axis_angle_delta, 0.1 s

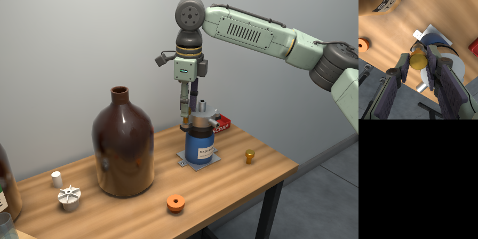R 729 225 193, 0 0 -100, 82 -58 0, 26. Base. Camera 50 493 584, 81 -30 -51, -33 -94 3

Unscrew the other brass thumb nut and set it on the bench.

position: 0.1 0.0 0.1; rotation: 0.01 0.01 -1.00 0.5; gripper: 3.7
base: 0.0 0.0 0.0
